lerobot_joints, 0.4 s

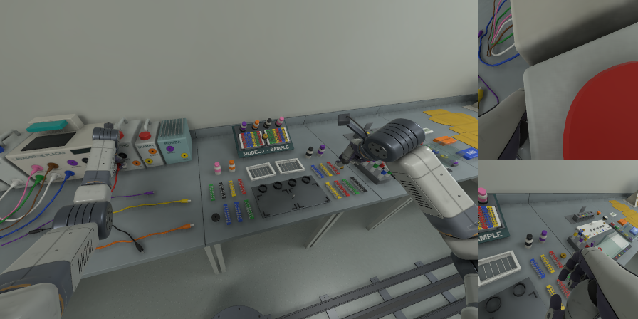R joints 34 55 -17 123 39 -101 77, 529 -343 197, 19 22 -96, 74 -67 0, 13, tips 17 28 106, 17 66 108, 6 44 74, -10 40 66, -22 39 60. L joints 52 28 -1 48 -5 -91 95, 653 557 35, 30 -15 -94, 33 -91 25, 0, tips 12 -38 104, 18 -60 107, 7 -45 63, -10 -43 56, -22 -41 51. Torso joints 713. Base. Head 0 43. Camera 130 -2 580, 73 0 -68, 0 -100 0
{"right_j1.pos": 34.5, "right_j2.pos": 54.6, "right_j3.pos": -16.9, "right_j4.pos": 122.7, "right_j5.pos": 38.6, "right_j6.pos": -101.4, "right_j7.pos": 77.2, "right_grip.pos": 13, "right_thumb_x.pos": 17.0, "right_thumb_y.pos": 27.5, "right_thumb_z.pos": 106.3, "right_index_x.pos": 17.3, "right_index_y.pos": 66.4, "right_index_z.pos": 107.9, "right_middle_x.pos": 6.5, "right_middle_y.pos": 43.7, "right_middle_z.pos": 74.2, "right_ring_x.pos": -10.1, "right_ring_y.pos": 40.2, "right_ring_z.pos": 65.9, "right_little_x.pos": -21.7, "right_little_y.pos": 38.8, "right_little_z.pos": 59.7, "left_j1.pos": 51.6, "left_j2.pos": 27.8, "left_j3.pos": -1.0, "left_j4.pos": 47.6, "left_j5.pos": -4.8, "left_j6.pos": -91.1, "left_j7.pos": 95.2, "left_grip.pos": 0, "left_thumb_x.pos": 12.4, "left_thumb_y.pos": -37.8, "left_thumb_z.pos": 104.3, "left_index_x.pos": 18.1, "left_index_y.pos": -59.8, "left_index_z.pos": 107.5, "left_middle_x.pos": 6.6, "left_middle_y.pos": -45.3, "left_middle_z.pos": 62.9, "left_ring_x.pos": -10.0, "left_ring_y.pos": -43.3, "left_ring_z.pos": 55.8, "left_little_x.pos": -21.8, "left_little_y.pos": -41.5, "left_little_z.pos": 51.2, "t1.pos": 712.8, "forward.pos": 0.0, "left.pos": 0.0, "turn_left.pos": 0.0, "pan.pos": 0.0, "tilt.pos": 43.0}

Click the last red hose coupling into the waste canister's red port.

{"right_j1.pos": 34.6, "right_j2.pos": 54.5, "right_j3.pos": -17.0, "right_j4.pos": 122.7, "right_j5.pos": 38.6, "right_j6.pos": -101.4, "right_j7.pos": 77.2, "right_grip.pos": 13, "right_thumb_x.pos": 16.6, "right_thumb_y.pos": 27.4, "right_thumb_z.pos": 105.7, "right_index_x.pos": 17.3, "right_index_y.pos": 66.4, "right_index_z.pos": 107.0, "right_middle_x.pos": 6.5, "right_middle_y.pos": 43.8, "right_middle_z.pos": 74.4, "right_ring_x.pos": -10.2, "right_ring_y.pos": 40.3, "right_ring_z.pos": 65.8, "right_little_x.pos": -21.4, "right_little_y.pos": 38.8, "right_little_z.pos": 59.8, "left_j1.pos": 49.4, "left_j2.pos": 27.8, "left_j3.pos": -2.9, "left_j4.pos": 51.7, "left_j5.pos": -7.5, "left_j6.pos": -92.3, "left_j7.pos": 96.2, "left_grip.pos": 0, "left_thumb_x.pos": 21.6, "left_thumb_y.pos": -63.8, "left_thumb_z.pos": 84.0, "left_index_x.pos": 25.4, "left_index_y.pos": -29.0, "left_index_z.pos": 83.7, "left_middle_x.pos": 6.6, "left_middle_y.pos": -44.6, "left_middle_z.pos": 62.6, "left_ring_x.pos": -10.1, "left_ring_y.pos": -43.6, "left_ring_z.pos": 55.6, "left_little_x.pos": -21.2, "left_little_y.pos": -40.8, "left_little_z.pos": 51.3, "t1.pos": 712.8, "forward.pos": 0.0, "left.pos": 0.1, "turn_left.pos": 0.0, "pan.pos": 0.0, "tilt.pos": 43.0}
